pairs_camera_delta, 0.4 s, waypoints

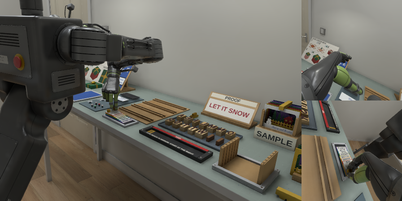R -173 28 1121, -3 96 29, -4 29 -96, 6, tips 15 36 125, 25 58 126, 6 57 125, -10 43 56, -22 41 51. L -264 -330 1220, 84 49 24, -7 53 -84, 96, tips 15 12 123, 21 -106 124, 4 -106 125, -13 -107 122, -28 -104 102. Base. Camera 1229, 4 -95 -30

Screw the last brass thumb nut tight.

R: position x=+0 y=-1 z=-1 rotation rx=+0.7 ry=-22.1 rz=-6.7 grip=+13 thumb thumb_x=+0 thumb_y=-8 thumb_z=+0 index index_x=+1 index_y=+8 index_z=-1 middle middle_x=+0 middle_y=+7 middle_z=+0 ring ring_x=+0 ring_y=-1 ring_z=+2 little little_x=+0 little_y=-1 little_z=+2 | L: position x=+0 y=+0 z=+0 rotation rx=+0.0 ry=+0.0 rz=+0.1 | base forward=+0 left=+0 turn_left=+0.0
